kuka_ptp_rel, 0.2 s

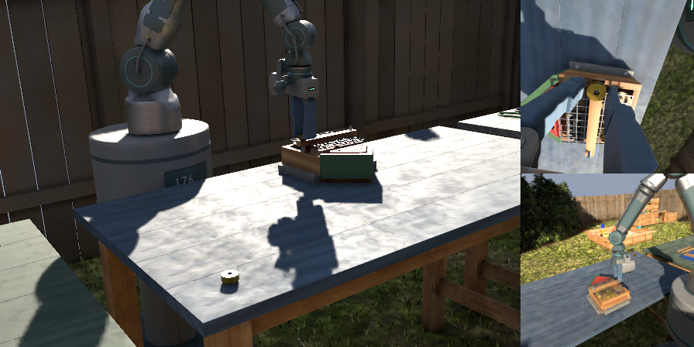R joints -27 22 125 3 35 -45, 400 200 875, -5 1 -100, -94 35 5, 37. Torso joints 126. Base. Camera 1367 -916 1191, -68 68 -28, 71 70 -5

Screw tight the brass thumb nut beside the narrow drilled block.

PTP_REL {A1 0.06, A2 -0.07, A3 0.16, A4 -2.40, A5 0.47, A6 -22.65}
